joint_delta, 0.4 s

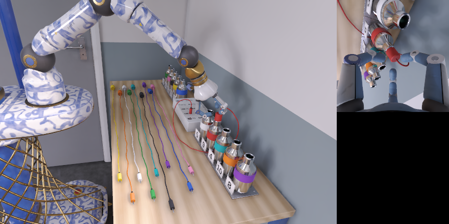R joints 17 46 -9 79 31 26 -37, 704 -234 178, 53 -9 -84, 83 -13 54, 38, tips 0 -26 133, 24 14 132, -23 14 133. Torso joints 556. Base. Camera 316 -892 559, 25 85 -47, 97 -25 6

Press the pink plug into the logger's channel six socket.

R480489451490432593406478t500512495i485491492m515491491 B500500500
